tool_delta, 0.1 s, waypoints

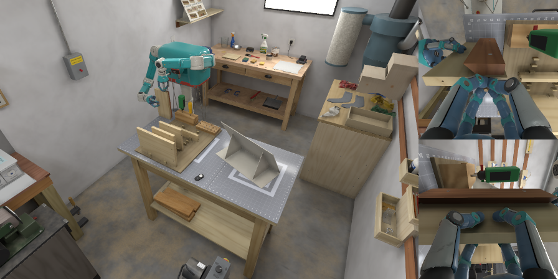R -421 1030 1744, 84 -3 -54, -41 -70 -59, 22, tips 0 -17 122, 18 0 122, 0 18 123, -18 0 122. L -355 886 1700, -1 100 0, 97 1 23, 2, tips 0 4 121, 6 0 122, 0 -11 124, -7 0 122. Base. Camera 2123, 0 63 77, 100 0 0

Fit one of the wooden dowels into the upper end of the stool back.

R500500501500501500485t498519489i469510476m492460463r539508465 L500500507499500500498t500491494i484500490m500520488r515500490
